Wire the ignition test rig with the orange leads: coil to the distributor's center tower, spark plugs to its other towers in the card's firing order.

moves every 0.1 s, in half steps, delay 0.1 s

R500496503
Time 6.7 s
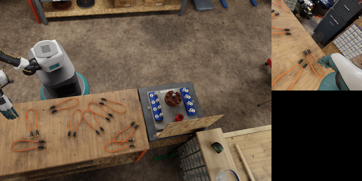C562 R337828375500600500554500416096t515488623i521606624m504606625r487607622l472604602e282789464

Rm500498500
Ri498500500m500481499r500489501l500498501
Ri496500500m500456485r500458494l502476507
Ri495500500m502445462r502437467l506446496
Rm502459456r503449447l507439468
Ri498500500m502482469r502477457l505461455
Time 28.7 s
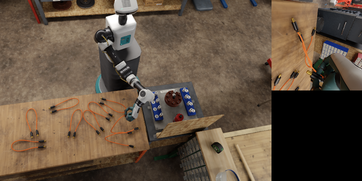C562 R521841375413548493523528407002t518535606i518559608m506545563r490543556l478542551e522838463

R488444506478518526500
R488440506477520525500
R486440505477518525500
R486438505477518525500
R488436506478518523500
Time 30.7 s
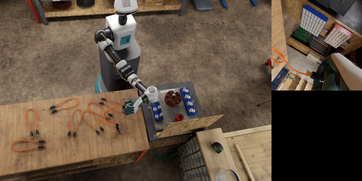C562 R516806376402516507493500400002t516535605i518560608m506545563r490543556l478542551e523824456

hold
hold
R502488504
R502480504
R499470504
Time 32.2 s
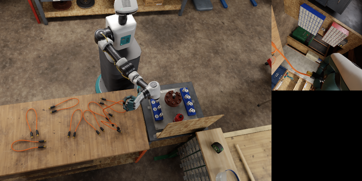C562 R516788376402516507493500400002t516535605i518560608m506545563r490543556l478542551e524812454

R500464503
R499468504
R499476504
hold
R502492504
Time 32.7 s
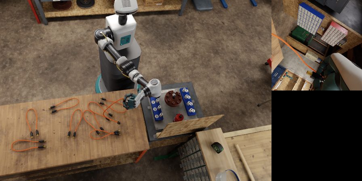C562 R516781376402516507493500400002t517535605i518560608m506545563r490543556l478542551e524806453

hold
hold
hold
hold
hold
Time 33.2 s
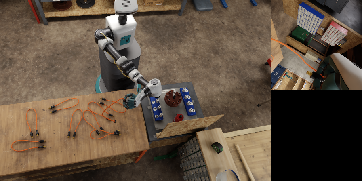C562 R516780376402516507493500400002t517535605i518560608m506545563r490543556l478542551e524805453

hold
hold
hold
hold
hold
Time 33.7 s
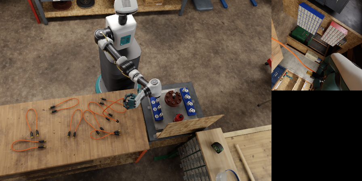C562 R516780376402516507493500400002t517535605i518560608m506545563r490543556l478542551e524805453

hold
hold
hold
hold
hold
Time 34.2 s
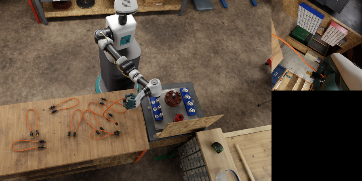C562 R516780376401516507493500400002t517535605i518560608m506545563r490543556l478542551e524805453

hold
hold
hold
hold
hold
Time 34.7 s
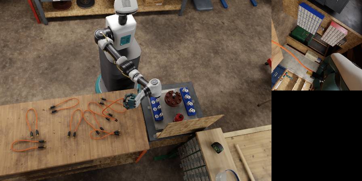C562 R516780376402516507493500400002t517535605i518560608m506545563r490543556l478542551e524805453

R499476504500484500500
R499456504501468498500
R498442506501454498500
R496436505500446500500
R495436504500442500500t505526483i509468469
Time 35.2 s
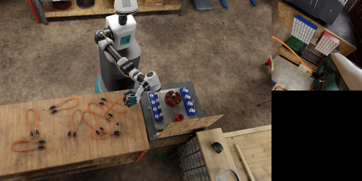C562 R515772375403517483517501402002t517535605i518560608m506545563r490543556l478542551e526811455

R493440502498440499500
R492448501498440499500
R490454500500440500500
R490460500500440500500
R490464500500440500500
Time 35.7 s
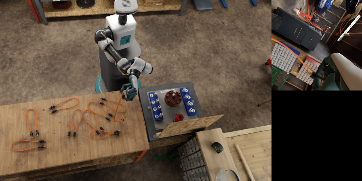C562 R514759373426518436565500424002t518535605i518559608m506545563r490543556l478542551e526816456

R490470500501442498500
R491474499501444498500
R491480499501446498500
R491486499500448500500
R492490497501450498500
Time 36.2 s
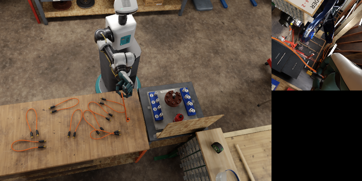C562 R513753371470518406595500469002t518535605i518559607m506545563r490543556l478542551e510814444

R492496497501452498500
R491498496501454498500
R492502494501454498500
R492506494501454498500
R490510493501452498500
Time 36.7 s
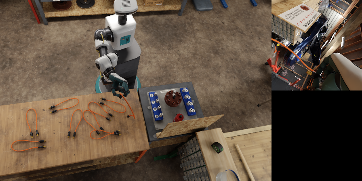C562 R512753369506518402600500506002t518535605i518559607m506545563r490543556l478542551e490815437

R491514491502450497500
R490518490502450497500
R491520491504454498500
R493518492501462498500
R497510498501478498500
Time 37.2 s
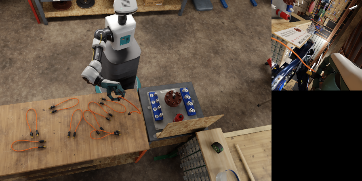C562 R511758367547519414588499548002t518535605i518559607m506545563r490543556l478542551e463814435

hold
R503498502501498498500t503526484
hold
hold
hold
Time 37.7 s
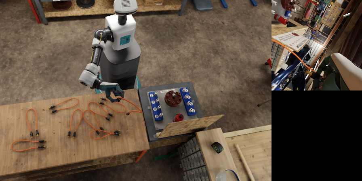C562 R511759366551519416586498551002t518535606i518559608m506545563r490543556l478542551e462814435

hold
hold
hold
hold
hold
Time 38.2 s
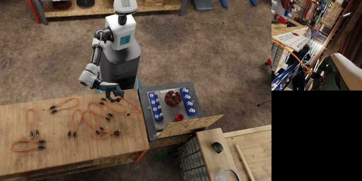C562 R511759366550519416586498551002t518535606i518559608m506545563r490543556l478542551e462814435

hold
hold
hold
hold
B500502500
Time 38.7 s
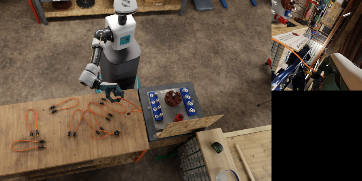C562 R511759366550519416586498551002t518535606i518559608m506545563r490543556l478542551e462814435

B500506498
B501511496
B501516495
B501521494
B501526493
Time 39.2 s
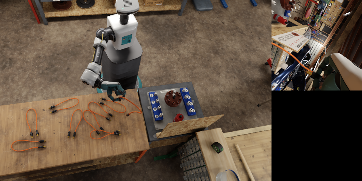C562 R513759368550519415587497550002t518535606i518559608m506545563r490543556l478542551e465814437

B502531491
B502536489
B502540488
B503543488
B503548486
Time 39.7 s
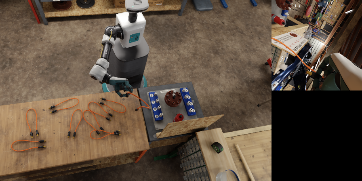C562 R524759375546519413588498547002t518535606i518559608m506545563r490543556l478542551e477814446

B503551485
B503555483
B504559482
Ri509469468 B504561482
B505564481
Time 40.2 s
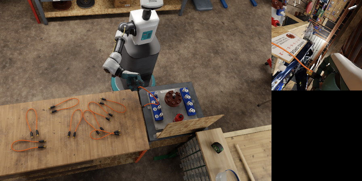C562 R541759386541519411591498541002t518535606i518559607m506545563r490543556l478542551e498814458

B505567480
B505570480
B504571479
Rt503526485 B505572478
B505574478
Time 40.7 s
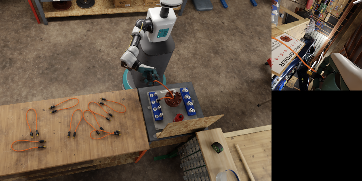C562 R566759398533519408594498533002t518535605i518560607m506545563r490543556l478542551e532814475

B505575478
B505575478
B505575478
B505576478
B505575478
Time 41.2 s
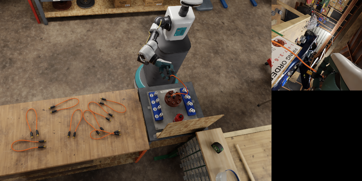C562 R589759407526519405596497526002t518536606i518560607m506545563r490543556l478542551e557814485

B505573478
B505573478
B505573478
B505570479
B505568480
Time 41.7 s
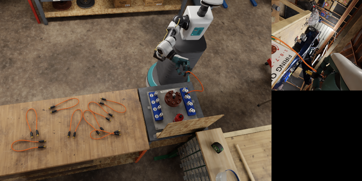C562 R615759415518519404598498518002t518536606i518560607m506545563r490543556l478542551e589814496

B505566481
B504562482
B504559482
B503557483
B503553484
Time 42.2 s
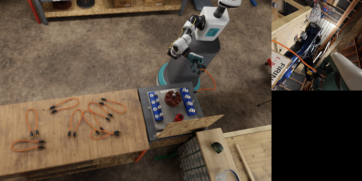C562 R639759420511519402599498511002t518536606i518560607m506545563r490543556l478542551e623814503

B503549486
B503545487
B502541488
B502537489
Rt502525485 B502533490
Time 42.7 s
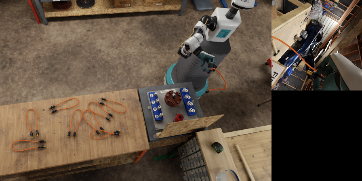C562 R654759422506519402600498506002t518536606i518560607m506545563r490543556l478542551e640814506

B502528491
B501523493
B501518495
B501513496
R502496504 B501508497
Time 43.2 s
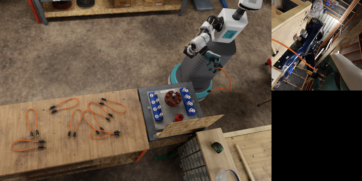C562 R663759424504519402600498503002t517536606i518560607m506545563r490543556l478542551e652814508

hold
hold
hold
hold
hold
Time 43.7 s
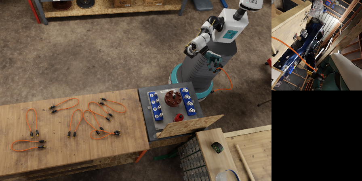C562 R663759424503519402600497503002t517536606i518560607m506545563r490543556l478542551e654814508

hold
hold
hold
hold
hold
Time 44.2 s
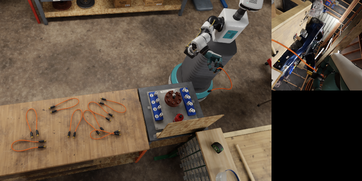C562 R663759424504519402600498503002t517536606i518560607m506545563r490543556l478542551e654814508

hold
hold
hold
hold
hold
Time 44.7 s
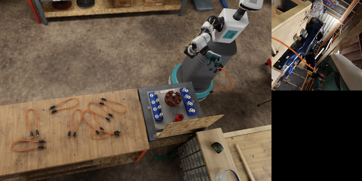C562 R663759424503519402600498503002t517536606i518560607m506545563r490543556l478542551e654814508

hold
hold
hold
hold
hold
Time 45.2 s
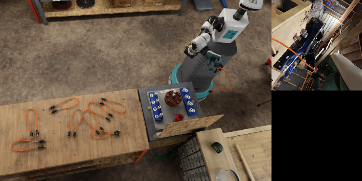C562 R663759424504519402600498503002t517536606i518560607m506545563r490543556l478542551e654814508

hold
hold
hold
R500514503
R499532502
R497552500
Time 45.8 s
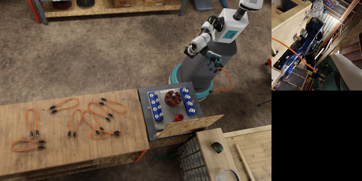C562 R663761424503519402600498503002t517536606i518560607m506545563r490543556l478542551e653816509

R496562499501500498500
R496568499
R496568499501502498500
R496566499
R497566500501500498500
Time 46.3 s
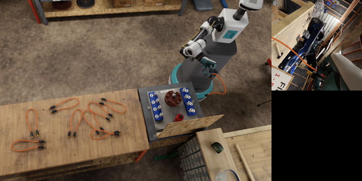C562 R661777423503520402600497502002t517536606i518560607m506545563r490543556l478542551e648826516

R496566499
R496568499
R496570499501502498500
R496568499
R496566499
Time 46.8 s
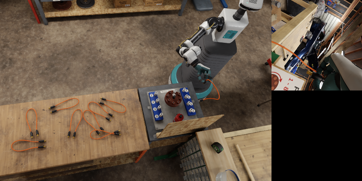C562 R660797422502521402600495501002t517536606i518560607m506545563r490543556l478542551e644838528

R496568499
R496568499501500498500
R496568499
R497568500
R497568500
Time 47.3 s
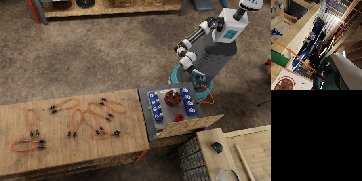C562 R658816422502521402600494501002t517536606i518560607m506545563r490543556l478542551e643844536

R499568502
R502568501
R503568502
R503568502
R499564502
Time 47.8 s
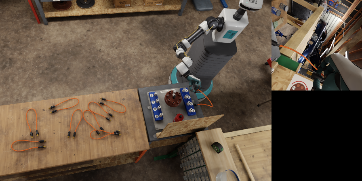C562 R657833421502521402600494501002t517536606i518560607m506545563r490543556l478542551e644849540

R490554500
R460526493
R429492488
R407468484
R407468484
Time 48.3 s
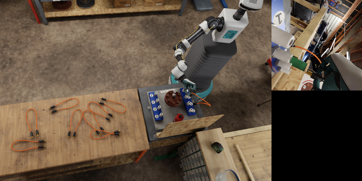C562 R649843420502521402600494501002t517536606i518560607m506545563r490543556l478542551e643848541

R429482488502502501500
R459500495
R486512499
R497514500
R502508501
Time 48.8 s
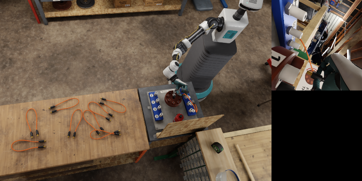C562 R633842417502522402600494501002t517536606i518560607m506545563r490543556l478542551e642840534

hold
hold
hold
hold
hold
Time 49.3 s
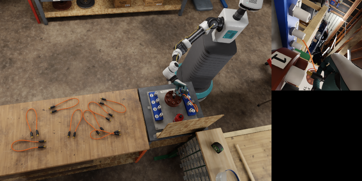C562 R633843417502522402600495500002t517536606i518560607m506545563r490543556l478542551e642841534

R503494502498500499500
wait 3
R503500502502500501500
R503502502
R503504502500498503500
R500506503
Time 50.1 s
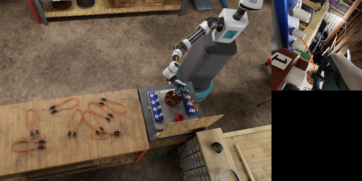C562 R633844417502522403600494500002t517536606i518560607m506545563r490543556l478542551e642841534

R500508503
R503508502
R503506502
R503506502
hold
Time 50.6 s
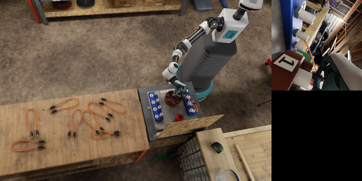C562 R633846417502522402600495501002t516536606i518561607m506545563r490543556l478542551e643841533

hold
hold
hold
hold
hold
R499506502502500497500
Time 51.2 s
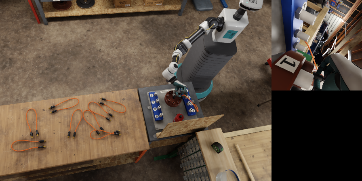C562 R633847417502522402600495501002t516536606i518561607m506545563r490543556l478542551e643841533

R498514503502500494500t505525486i509468468
R498518503
R499518502
hold
R499512502
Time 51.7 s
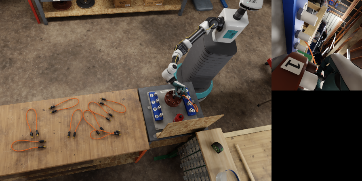C562 R633848416503522403600492501001t515537606i518562607m506545563r490543556l478542551e643841532

hold
hold
Rt506522487
hold
hold
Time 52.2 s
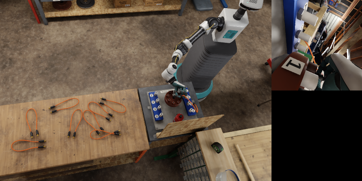C562 R632848416503522403600492501001t515537605i518562607m506545563r490543556l478542551e643841532

R499516502503500500500
R498524503
R498530503504500501500
R498532503t507526479i508466476
hold
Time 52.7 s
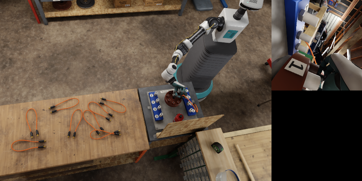C562 R632850416503523403600492501001t514538605i518562607m506545563r490543556l478542551e644841531

R498522503
hold
Ri509465474
hold
hold
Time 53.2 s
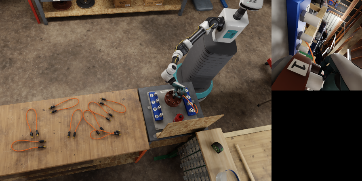C562 R632850416503523403600492501000t513539605i518563608m506545563r490543556l478542551e644841531

hold
R500512503
R502502501
R503492502500500500500
R505482504496500499500
